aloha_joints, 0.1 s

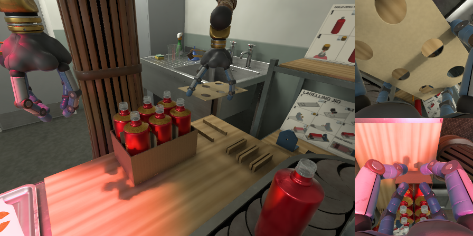R joints 55 85 -133 116 63 -55 -67, 502 -290 305, 0 0 -100, -75 66 0, 42, tips 0 -31 179, 31 0 178, 0 31 179, -31 0 178. L joints 81 55 -126 113 42 -77 52, 456 302 227, 1 0 -100, -100 -6 -1, 168, tips 0 97 179, 141 0 161, -1 -91 179, -131 0 169. Torso joints 688. Base. Camera 1022 -260 519, -73 48 -49, 54 84 1
[1.417, 0.954, -2.192, 1.974, 0.737, -1.352, 0.911, 0.86, 0.000, 0.097, 0.179, 0.141, 0.000, 0.161, -0.001, -0.091, 0.179, -0.131, 0.000, 0.169, 0.968, 1.487, -2.319, 2.022, 1.102, -0.956, -1.177, 0.21, 0.000, -0.031, 0.179, 0.031, 0.000, 0.178, 0.000, 0.031, 0.179, -0.031, 0.000, 0.178, 0.688, 0.000, 0.000, 0.000]

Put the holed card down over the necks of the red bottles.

[1.391, 0.988, -2.134, 2.072, 0.790, -1.441, 0.961, 0.78, 0.000, 0.076, 0.181, 0.133, 0.000, 0.167, -0.001, -0.062, 0.179, -0.129, 0.000, 0.171, 0.968, 1.488, -2.318, 2.023, 1.102, -0.957, -1.177, 0.22, 0.000, -0.031, 0.179, 0.030, 0.000, 0.179, 0.000, 0.031, 0.179, -0.031, 0.000, 0.178, 0.688, 0.000, 0.000, 0.000]
